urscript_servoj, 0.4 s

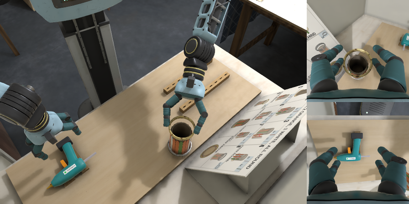R joints 66 46 -63 91 -99 103 117, 487 -229 154, -14 5 -99, -25 97 8, 91, tips 19 -54 131, 19 53 131, -19 53 131, -19 -54 131. L joints 107 41 -136 100 151 9 43, 611 98 165, 64 -58 -50, -67 -74 0, 68, tips 19 42 131, 19 -42 132, -19 -44 131, -19 44 131. Torso joints 755. Base. Camera 893 -107 777, -52 23 -82, 43 90 -3
servoj([1.1586, 0.7989, -1.1030, 1.5950, -1.7256, 1.8022, 2.0458]) # right
rq_move(47) # right
set_thumb([0.019, -0.054, 0.131]) # right
set_index([0.019, 0.053, 0.131]) # right
set_middle([-0.019, 0.053, 0.131]) # right
set_ring([-0.019, -0.054, 0.131]) # right
servoj([1.8739, 0.7171, -2.3774, 1.7419, 2.6302, 0.1609, 0.7485]) # left
rq_move(100) # left
set_thumb([0.019, 0.042, 0.131]) # left
set_index([0.019, -0.042, 0.132]) # left
set_middle([-0.019, -0.044, 0.131]) # left
set_ring([-0.019, 0.044, 0.131]) # left
set_torso([0.755])
set_base([0.000, 0.000, 0.0000])

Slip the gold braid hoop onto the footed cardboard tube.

set_index([0.019, 0.054, 0.131]) # right
set_middle([-0.019, 0.054, 0.131]) # right
servoj([1.7160, 0.7219, -2.2912, 1.6758, 2.5463, 0.1752, 0.7408]) # left
rq_move(99) # left
set_middle([-0.019, -0.028, 0.131]) # left
set_ring([-0.019, 0.029, 0.131]) # left
